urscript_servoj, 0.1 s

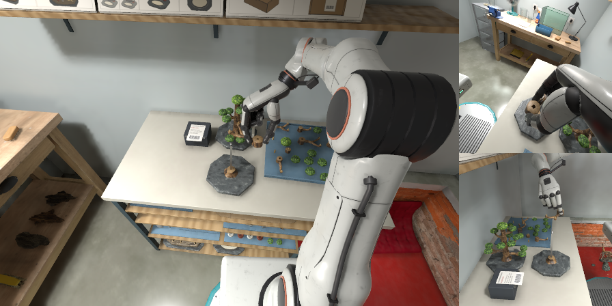R joints 6 20 90 -2 112 -129, 512 79 290, -33 -1 -94, 3 100 -2, 17, tips 21 38 176, 21 90 178, 9 64 89, -14 61 80, -31 59 73. Torso joints 573. Base. Camera 19 159 786, 65 2 -76, 3 -100 0
servoj([0.0968, 0.3412, 1.5723, -0.0288, 1.9484, -2.2522])
rq_move(223)
set_thumb([0.021, 0.038, 0.176])
set_index([0.021, 0.090, 0.178])
set_middle([0.009, 0.064, 0.089])
set_ring([-0.014, 0.061, 0.080])
set_little([-0.031, 0.059, 0.073])
set_torso([0.573])
set_base([0.000, 0.000, 0.0000])

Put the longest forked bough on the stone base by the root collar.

servoj([-0.0510, 0.4595, 1.4391, -0.1182, 2.0660, -2.3808])
rq_move(250)
set_thumb([0.022, 0.050, 0.173])
set_index([0.023, 0.078, 0.175])
set_middle([0.009, 0.064, 0.090])
set_ring([-0.015, 0.061, 0.079])
set_base([0.000, 0.000, 0.0001])
